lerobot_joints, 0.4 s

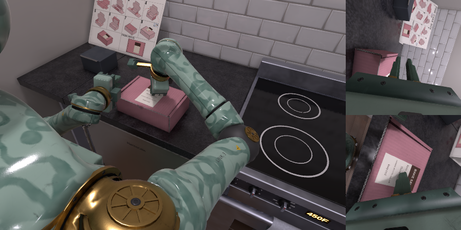R joints 77 20 -61 98 96 -102 153, 538 -2 93, 28 39 -87, 74 49 46, 0. L joints 38 13 -58 130 6 -132 7, 486 110 125, 93 27 -23, 24 -1 97, 16. Torso joints 305. Base. Camera 14 -317 548, 67 30 -68, 43 -90 3
{"right_j1.pos": 76.7, "right_j2.pos": 20.2, "right_j3.pos": -61.1, "right_j4.pos": 98.4, "right_j5.pos": 95.7, "right_j6.pos": -101.8, "right_j7.pos": 153.5, "right_grip.pos": 0, "left_j1.pos": 37.9, "left_j2.pos": 12.9, "left_j3.pos": -57.7, "left_j4.pos": 130.5, "left_j5.pos": 5.6, "left_j6.pos": -131.6, "left_j7.pos": 6.5, "left_grip.pos": 15, "t1.pos": 304.8, "forward.pos": 0.0, "left.pos": 0.0, "turn_left.pos": 0.0}

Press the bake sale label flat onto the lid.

{"right_j1.pos": 76.4, "right_j2.pos": 20.2, "right_j3.pos": -61.3, "right_j4.pos": 98.3, "right_j5.pos": 95.6, "right_j6.pos": -101.6, "right_j7.pos": 153.3, "right_grip.pos": 0, "left_j1.pos": 40.7, "left_j2.pos": 25.6, "left_j3.pos": -38.7, "left_j4.pos": 132.4, "left_j5.pos": 25.7, "left_j6.pos": -124.3, "left_j7.pos": -3.2, "left_grip.pos": 15, "t1.pos": 305.2, "forward.pos": 0.1, "left.pos": -0.1, "turn_left.pos": 0.0}
